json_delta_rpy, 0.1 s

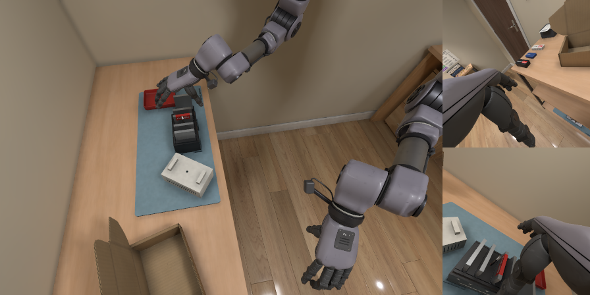R 466 -403 182, 10 -7 -99, 70 -70 12, 96, tips 14 -24 118, 28 120 118, 5 124 122, -18 121 116, -44 119 89. L 599 164 162, 10 -4 -99, -90 -43 -7, 96, tips 15 12 123, 26 -105 124, 5 -106 125, -16 -106 122, -40 -102 103. Base. Camera 782 39 749, -41 -33 -85, -63 77 0

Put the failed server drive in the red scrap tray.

{"right": {"position": {"x": -1.0, "y": -0.6, "z": 0.1}, "rotation": {"roll": 0.0, "pitch": 0.3, "yaw": -0.2}}}
